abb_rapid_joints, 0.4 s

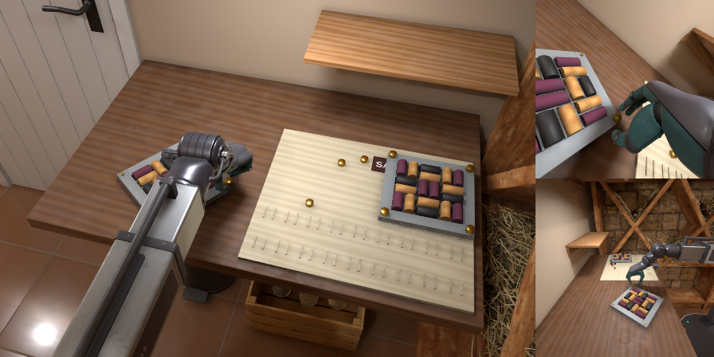R joints 15 92 93 -4 -55 8, 713 -169 907, 1 1 -100, 93 -36 0, 38, tips 15 21 122, 24 74 123, 6 74 122, -8 30 72, -18 31 66. Torso joints 584. Base. Camera 2 -270 1725, 66 1 -75, 1 -100 0
MoveAbsJ [14.7,92.3,92.6,-4.0,-55.4,7.5], vmax, fine, tool0;
g_MoveTo 37.6;
Set_thumb [14.6,21.4,122.0];
Set_index [23.7,74.1,122.7];
Set_middle [6.4,74.0,122.5];
Set_ring [-7.9,30.1,72.0];
Set_little [-17.8,31.2,65.7];
Set_torso [584.0];
Set_base [0.0,0.0,0.0];

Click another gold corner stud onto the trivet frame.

MoveAbsJ [15.0,91.8,76.6,-3.8,-54.9,7.1], vmax, fine, tool0;
g_MoveTo 38.3;
Set_thumb [14.7,20.8,122.0];
Set_index [24.0,74.2,122.7];
Set_middle [6.3,74.2,122.4];
Set_ring [-8.3,31.5,76.6];
Set_little [-18.1,32.4,68.9];
Set_base [0.1,-0.1,0.0];
